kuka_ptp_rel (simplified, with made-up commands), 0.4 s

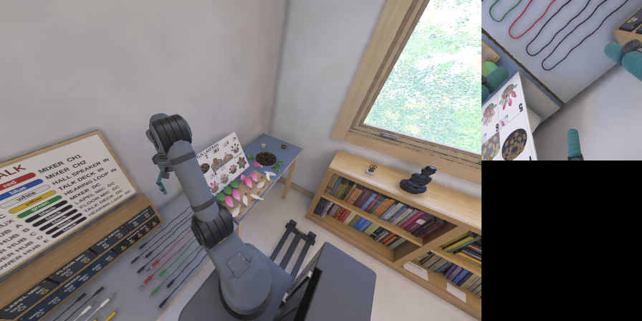R joints 12 1 28 97 -18 65 -31, 580 -119 248, 0 0 -100, 0 100 0, 128. Torso joints 779. Base. Head -51 41. Camera -7 103 874, 48 -59 -65, -78 -63 0

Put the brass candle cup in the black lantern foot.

PTP_REL {A1 1.05, A2 0.17, A3 -2.62, A4 1.24, A5 -0.49, A6 1.63, A7 -1.76}
